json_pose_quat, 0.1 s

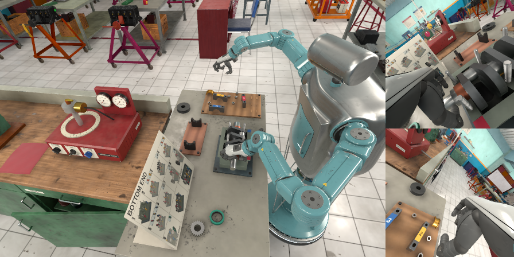R 498 -458 202, 0 0 -100, 89 -45 0, 32, tips 15 14 108, 16 79 109, 6 44 74. L 470 136 98, -2 -14 -99, -99 15 0, 30, tips 16 -15 108, 16 -78 109, 6 -44 74. Base. Camera 561 781 938, 9 -71 -70, -100 -6 -7
{"right": {"position": [0.498, -0.458, 0.202], "rotation": [0.000, 0.853, 0.522, -0.003], "gripper": 0.032, "thumb": [0.015, 0.014, 0.108], "index": [0.016, 0.079, 0.109], "middle": [0.006, 0.044, 0.074]}, "left": {"position": [0.470, 0.136, 0.098], "rotation": [0.054, 0.652, -0.755, 0.043], "gripper": 0.030, "thumb": [0.016, -0.015, 0.108], "index": [0.016, -0.078, 0.109], "middle": [0.006, -0.044, 0.074]}, "base": [0.000, 0.000, 0.000]}

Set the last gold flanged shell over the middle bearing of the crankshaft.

{"right": {"position": [0.498, -0.457, 0.202], "index": [0.015, 0.079, 0.109]}, "left": {"position": [0.471, 0.147, 0.121], "gripper": 0.031, "index": [0.016, -0.079, 0.109]}}
